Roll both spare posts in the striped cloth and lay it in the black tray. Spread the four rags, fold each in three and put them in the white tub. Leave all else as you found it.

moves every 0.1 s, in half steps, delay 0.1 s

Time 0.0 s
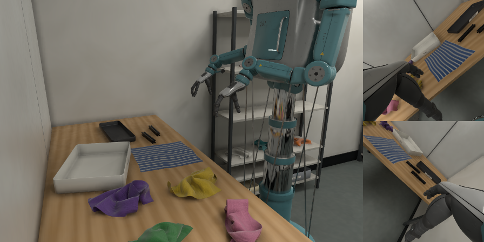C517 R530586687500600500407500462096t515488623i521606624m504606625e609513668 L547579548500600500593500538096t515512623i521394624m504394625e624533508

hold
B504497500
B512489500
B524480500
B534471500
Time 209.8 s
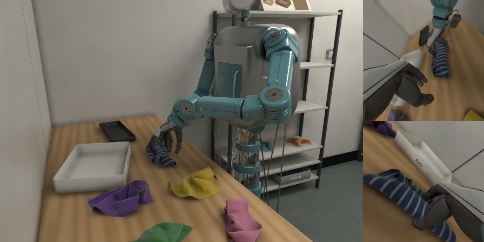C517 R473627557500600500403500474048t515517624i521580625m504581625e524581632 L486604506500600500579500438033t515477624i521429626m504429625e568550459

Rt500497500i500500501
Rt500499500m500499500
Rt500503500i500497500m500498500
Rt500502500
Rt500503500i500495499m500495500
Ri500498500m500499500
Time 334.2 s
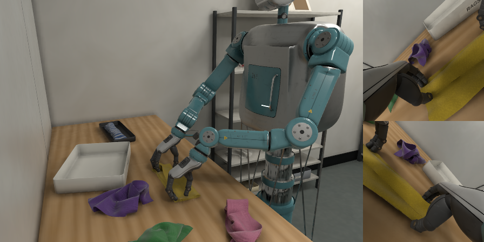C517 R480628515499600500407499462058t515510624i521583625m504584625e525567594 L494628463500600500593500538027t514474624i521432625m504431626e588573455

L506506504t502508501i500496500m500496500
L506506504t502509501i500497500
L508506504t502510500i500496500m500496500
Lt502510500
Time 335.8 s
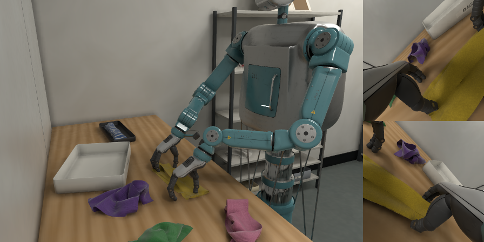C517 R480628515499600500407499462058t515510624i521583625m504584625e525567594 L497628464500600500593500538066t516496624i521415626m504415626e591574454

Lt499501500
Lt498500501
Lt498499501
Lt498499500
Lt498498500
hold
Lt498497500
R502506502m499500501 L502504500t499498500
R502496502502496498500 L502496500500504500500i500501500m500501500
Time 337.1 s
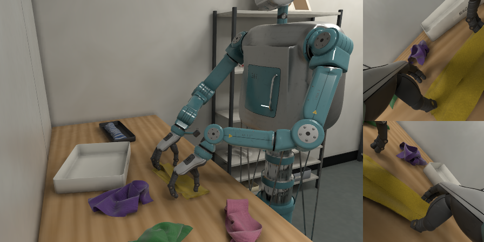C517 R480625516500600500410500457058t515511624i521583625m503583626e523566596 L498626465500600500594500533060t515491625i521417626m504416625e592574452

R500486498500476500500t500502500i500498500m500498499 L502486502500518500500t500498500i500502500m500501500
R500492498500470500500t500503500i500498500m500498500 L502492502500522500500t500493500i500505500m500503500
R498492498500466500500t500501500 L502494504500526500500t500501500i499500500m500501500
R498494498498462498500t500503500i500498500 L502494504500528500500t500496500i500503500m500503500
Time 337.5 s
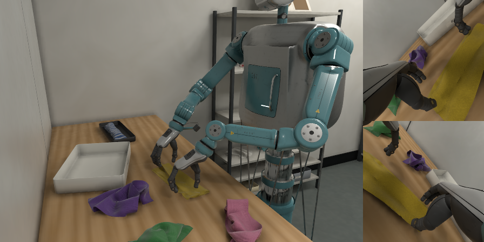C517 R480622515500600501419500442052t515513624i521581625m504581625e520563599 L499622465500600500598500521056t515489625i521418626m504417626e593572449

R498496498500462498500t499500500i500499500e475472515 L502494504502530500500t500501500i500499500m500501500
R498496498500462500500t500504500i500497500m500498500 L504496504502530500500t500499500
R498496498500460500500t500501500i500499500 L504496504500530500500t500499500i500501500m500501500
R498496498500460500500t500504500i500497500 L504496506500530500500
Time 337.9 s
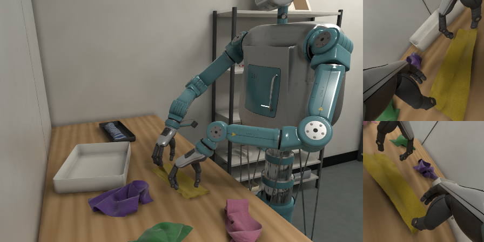C517 R479621515500600500435500424050t515515624i521579625m504580625e516558602 L499621466500600500600500502053t515487625i521420626m504419626e593570443

R496496498500460500500t500499500i500499500m500498500 L504496506500530500500t500498500i500502500m500502500
R496496498500460498500t500499500m500499500 L502496506502530500500t500497499i500502499m500502499
R498496498500460498500t500499500m500498500 L502498506500532500500t500498500i500502500m500502500
R498498496500460500500m500499500 L504498506500530500500t500497500i500502500m500502500
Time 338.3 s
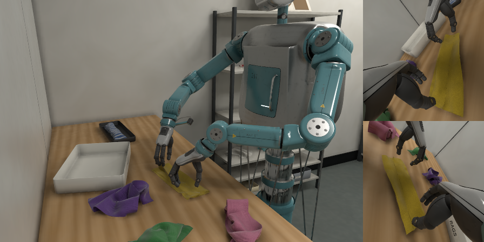C517 R479620514500600500459500409046t515517624i521577625m504578625e511553602 L500620467500600500598500481050t515486625i521421626m504420626e592566439

R498500496500460500500m500499500 L504498506500530500500t500494500i500505500m500503500
R496498496500462500500t500504500i500497500m500499500 L504498506502528500500t500499500i500501500m500501500
R496498498500464500500t500502500i500498500 L504500506500528498500t500495499i500504499m500502499
R498498496500464500500t500503500i500498500m500499500 L504500508500526498500t500501500i500499500m500501500
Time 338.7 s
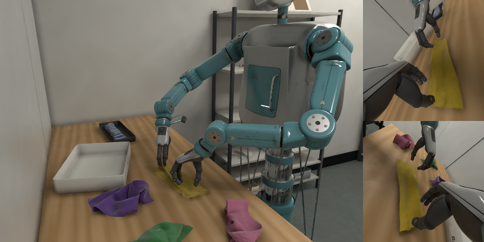C517 R478620514500600500486500401046t515516624i521577625m504577625e509550599 L501619468499600500591500460042t516481624i521425625m504423625e590563436

R498500498500466500500t500501500m500499500 L504498508500526500500m500500501
R498500496500468500500t500503500i500497500m500499500 L504500506500524500500i500499500m500501500
R498500498500470500500t500499500i500499500m500500501 L504500506500522500500t500501500m500501500
R498500498500474500500t499500500m500499500 L502500506502520500500t499500500i500501500
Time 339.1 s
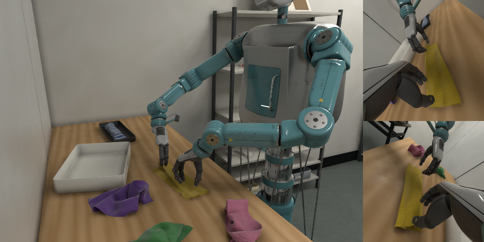C517 R477619513500600500514500401041t515519624i521574625m504575625e508549593 L502619470500600500581500441042t515481624i521425625m504424626e588561435

R496500498500478500500t500499500i500501500 L502500506502518500500t500499500m500501500
R498498498500486500500 L502500504500510500500
hold
hold
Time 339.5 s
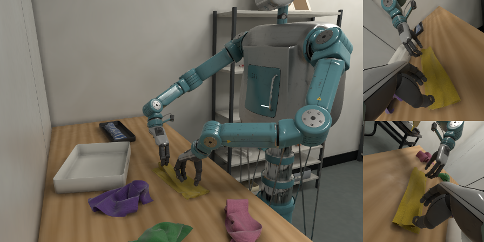C517 R477619513500600500529500404040t515519624i521574625m504575625e508549588 L502619471500600500573500432040t515481624i521425625m504425625e587560435

hold
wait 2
R498502502
hold
hold
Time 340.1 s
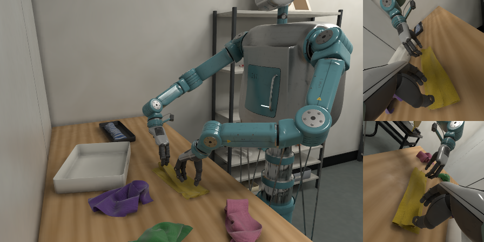C517 R477619513500600500529500404040t515519624i521574625m504575625e508549588 L503619471500600500573500432040t515480624i521425625m504426625e587560435

hold
R504508500 L502506502500502500500
R508514502500498500500 L506514504500506500500
R508520504 L506522504500508500500
R506524502500498500500 L506524504500508500500
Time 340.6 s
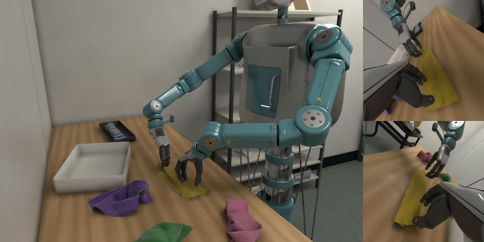C517 R478621513500600500530500405040t515519624i521574625m504575625e509550588 L503621471500600500572500431040t515480624i521425625m504426625e587561435

R504528500500498500500 L504526502
R502528500 L502528500
R500526500 L500528500
R500522500t500502500i500498500m500498500 L500524502t500498500i500502500m500502500
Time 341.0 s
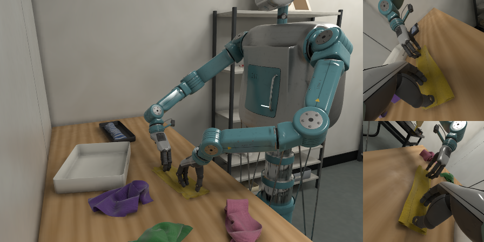C517 R479626513500600500531500405040t515519624i521574625m504575625e510552586 L504626472500600500570500428040t515480624i521425625m504426625e586562437

R502514498t500505500i500497500 L498514502t500496500
Rt501511498i500494499m500497499 Lt501489498i500506499m500503499
R500510498t501518496i500489498m500495499 L498510502t501481496i500510498m500505499
R500508498t502522494i500486496m500492498 L498510502t502476494i500514497m500508498
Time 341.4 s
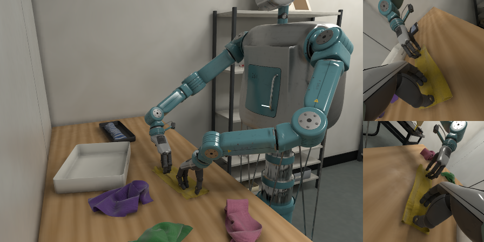C517 R479628513500600500531500405035t515522624i521572625m504573625e511553583 L504628472500600500570500428036t515479624i521428625m504428625e586563439

R502508498i499488497 L498508502t502480494i499513497m500508498
R500506500t501511497i499490498m500494499 Lt502487496i499510498m500507499
R500504500t500504499m500495500 L500506500t501493498m500506499
R500504500t500502500 L500506500t501494499m500505500
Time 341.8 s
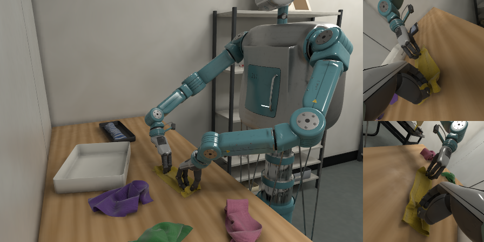C517 R479629512500600499531499405006t517542619i521560622m504566623e512553582 L503629473499600500570501428010t516460620i521438623m504433623e585563439

R500504500t500501500m500497500 L500506500m500505500
Rt500500501i500497500m500497501 L500506500i500506499m500505500
R500504500 L500506500
R500504500t500503500i500495499m500497500 L500508500t501491497i500507498m500505499
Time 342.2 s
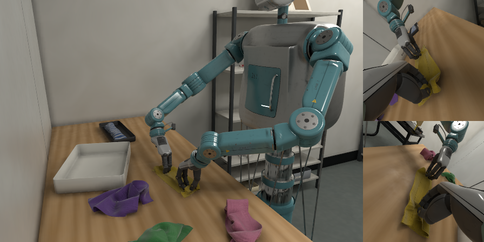C517 R479629511500600499531500405003t517542620i520558623m504562623e512553582 L502628473499600500570501428008t516461621i520440623m504437624e585563440

R500506500i500495499m500497500 L498508500t501490497i500507498m500505499
R500506500t500506498i500494498m500497499 L498508502t501486495i500508497m500506498
R500504498t500507498i500493498m500497500 Lt502484494i500510497m500507498
R500504498t500510496i500491497m500496499 L500508502t502483494
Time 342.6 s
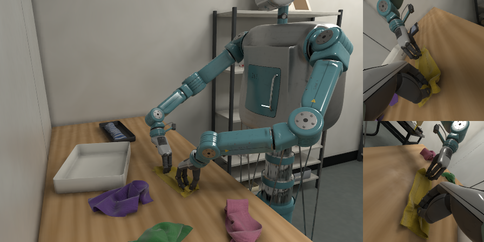C517 R479629511500600499531500405001t517542621i520557624m504559623e512553582 L502628474499600500570501428006t516461622i521443623m504439624e584563440

R500504498t501513495i500489496m500496499 L500508502t502483493
R500506498t501514494i500488495m500495498 L498508502t502482493i499510496m501507498
R502504498t501515494i499488495 L498508504
R502504498i499487495m500496499 Lt502481492i499510496
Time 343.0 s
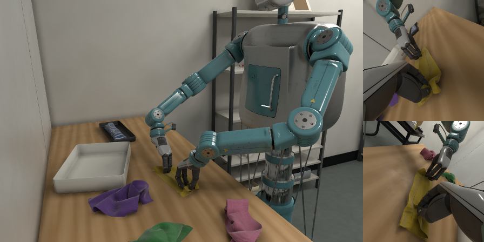C517 R480629510500600500531500405000t517543621i521556624m504557623e512553581 L501628474499600500570501428004t516461622i521444623m504440623e584563440

R502506498t501515494 L500508502i500510496m500506498
R502504496m500496499 L500508502
Rt501516494i499486495m500495499
Rt501516493 L500508502i499511496m500505498
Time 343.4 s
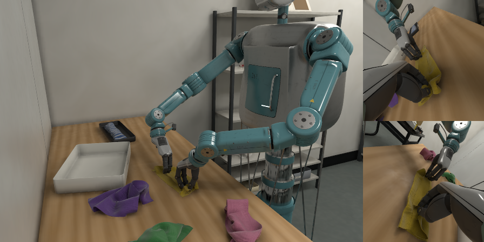C517 R480629509500600500531500405000t517543621i521557624m504556623e512553580 L501628475499600500570501428002t516461622i521444623m504442623e583563441

Ri500485494
Rt502518492m501495498
Ri500485494 Lt502480492m501506499
hold
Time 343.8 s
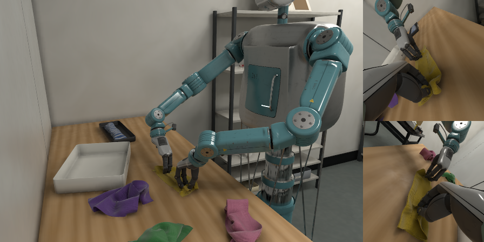C517 R480628509500600500531500405000t517543622i522556625m504555624e512553580 L501628475499600500570500428002t516461622i521445623m504443623e583563441

hold
Ri498484493m500494498 Lt502479492i500512496m500506498
Lt502479491
hold
R500506502 Lt502478491i498513495m500507497
hold
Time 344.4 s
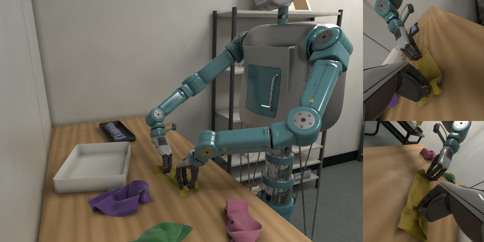C517 R480628509500600500531500405000t516543622i520556625m504555624e512553580 L501628475499600500570501428002t516461623i521445624m504444624e583563441

Lt502482493i499510496m500506498
L504510496t502486495i500508497m501505499
L506510496t502487496i500507498m501504499
L506510494t500494498i500503499m500501499
L508510494t500504500i500496500m500496500
L508510494t499507501i501494501m500495501
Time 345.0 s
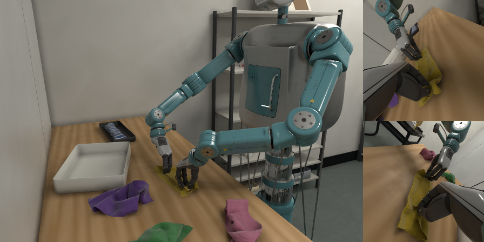C517 R480628509500600500531500405000t516543622i520556625m504555624e512553580 L501628475499600500570501428002t516461624i520444625m504443625e583563441

L508510494t499509501i501492501m500494501
L508510494t499511501i501491501m500494501e502496494
Lt500512501i500491501m500492501
L506508494t500512501i500491501m500492501
